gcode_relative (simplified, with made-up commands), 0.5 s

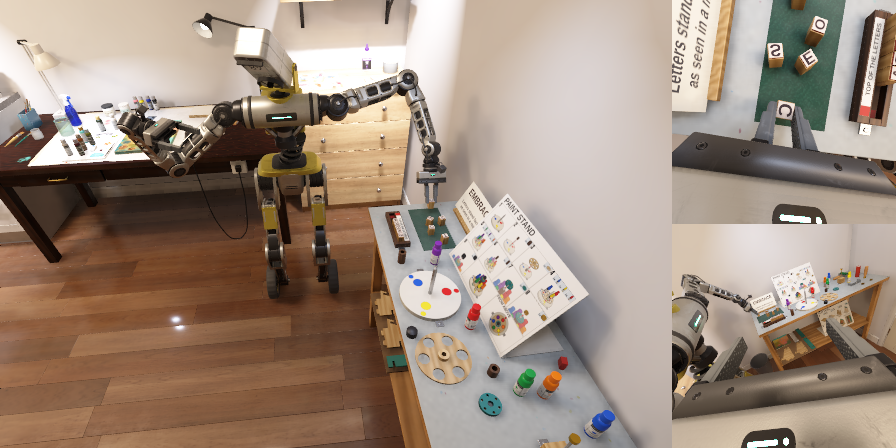R 317 -304 414, 31 93 -19, 95 -32 -3, 110. L 288 585 61, 48 -2 -87, -4 -100 0, 21. Base. Camera 1468 98 983, -76 6 -65, 9 100 -2

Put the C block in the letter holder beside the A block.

T2 G91 G1 X25.6 Y-71.4 Z18.1 A0.0 B0.3 C1.6 S11.9
